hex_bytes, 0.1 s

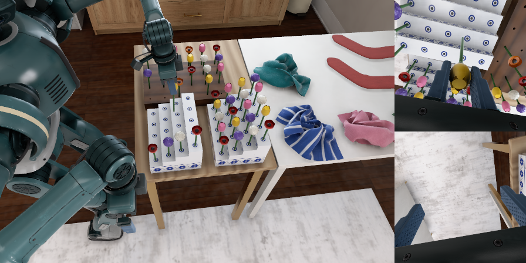R -130 626 223, 0 100 0, -12 0 99, 110. L -55 674 622, 14 99 2, -13 0 99, 27. Base. Camera 945, 3 83 56, 100 -3 0

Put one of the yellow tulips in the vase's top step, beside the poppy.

8008008008008008000007597197E2800800800D70800800800
